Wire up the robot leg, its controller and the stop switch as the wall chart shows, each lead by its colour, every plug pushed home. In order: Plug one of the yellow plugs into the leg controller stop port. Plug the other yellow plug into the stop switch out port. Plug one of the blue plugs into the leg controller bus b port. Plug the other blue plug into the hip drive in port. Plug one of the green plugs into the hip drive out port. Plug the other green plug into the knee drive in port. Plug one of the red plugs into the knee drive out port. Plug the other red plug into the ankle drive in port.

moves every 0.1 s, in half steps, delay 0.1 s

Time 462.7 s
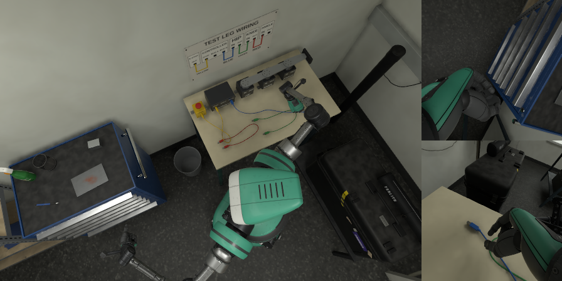C571 R620886434528593523546508412006t515532624i516562625m506543573r490540564l479539558e612794379 L370854255483545588526416548013t515473624i515433625m506457574r490460566l478461560e455836184

R527504485486520475500l500500501
R524504490484518475500
R515502494485514479500t500501500
R508502498t500501500
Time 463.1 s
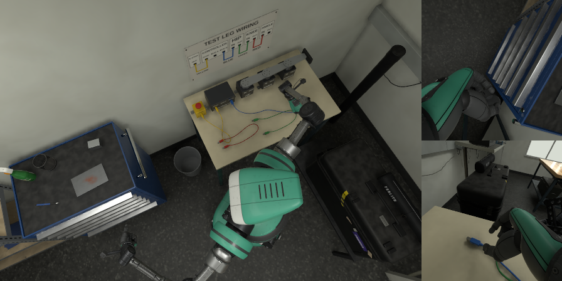C571 R627887431547588508533491406014t515526624i515567625m506544574r490540566l478539560e609801384 L370854255483545588526416548013t515473624i515433625m506457574r490460566l478461560e455836184

hold
hold
hold
hold
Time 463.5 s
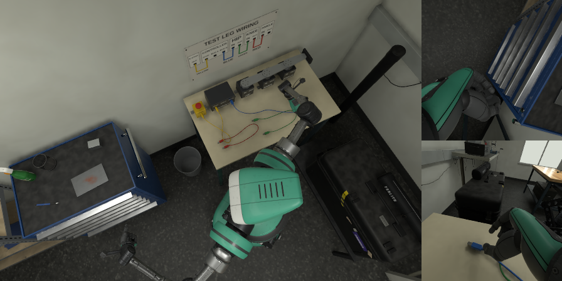C571 R628887430551586503530486406013t515527624i515567625m506544574r490540566l478539560e607804386 L370854255483545588526416548013t515473624i515433625m506457574r490460566l478461560e455836184

R510522508500502500500
R522544515
R527556516
R522550513
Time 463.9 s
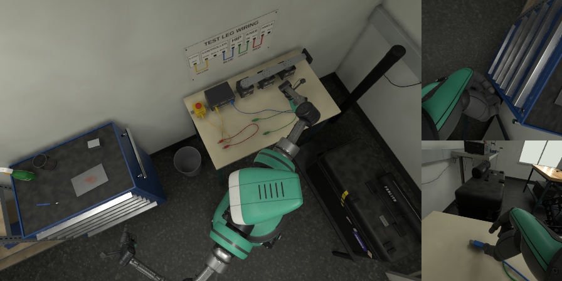C571 R630892432551586503529486405013t515527624i515567625m506544574r490540566l478539560e606807388 L370854255483545588526416548013t515473624i515433625m506457574r490460566l478461560e455836184

R512538507
R505524503
hold
R500508500
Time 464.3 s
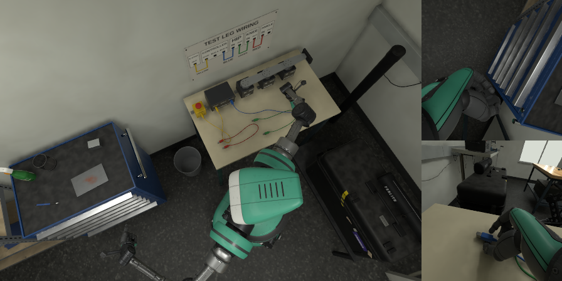C571 R633899434551586503529486405012t515528624i515567625m506544574r490540566l478539560e604814390 L370854255483545588526416548013t515473624i515433625m506457574r490460566l478461560e455836184

hold
Rt498498501
Rt498500501i499498500
R502504500t499502500i500496500
Rt499503500i500496500
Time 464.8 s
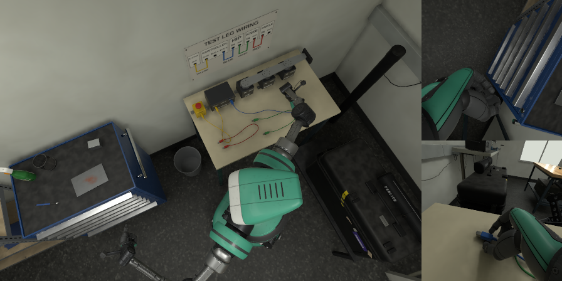C571 R633900434551586504529487405010t516529624i515566625m506543574r490540566l478539560e604814390 L370854255483545588526416548013t515473624i515433625m506457574r490460566l478461560e455836184

Rt499504500i501496500
Ri500496500
Rt498503500i500496500
Rt498503500i500495500
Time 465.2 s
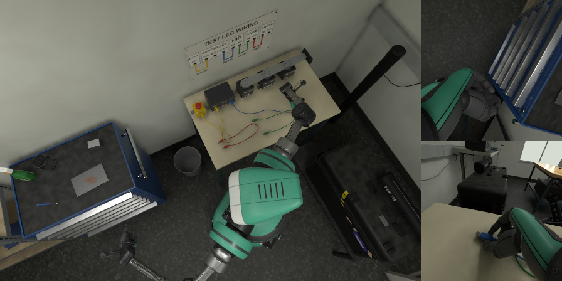C571 R633900434551586503529486405004t517533624i516561626m506543574r490540566l478539560e604814390 L370854255483545588526416548013t515473624i515433625m506457574r490460566l478461560e455836184

Rt498504500i501495500
Rt498503499i501495499
Rt499513495i502486494m500500498r500500498l501501498
Rt500522491i504478490m500500497r500500497
